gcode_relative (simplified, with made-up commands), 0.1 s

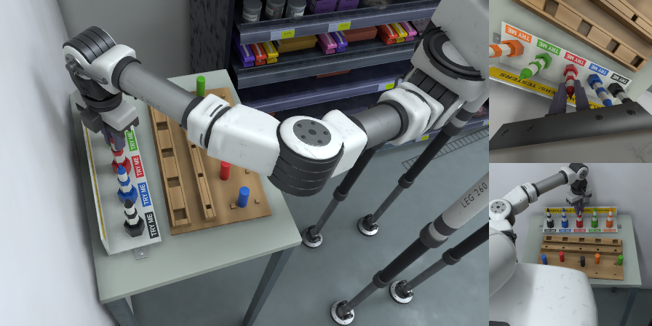R 832 -130 115, 0 0 -100, -63 78 0, 16. Base. Camera 787 392 776, -25 -52 -82, -95 28 11

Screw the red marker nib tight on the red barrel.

G91 G1 X-0.3 Y0.0 Z-0.3 A-0.1 B0.2 C-12.1 S7.6
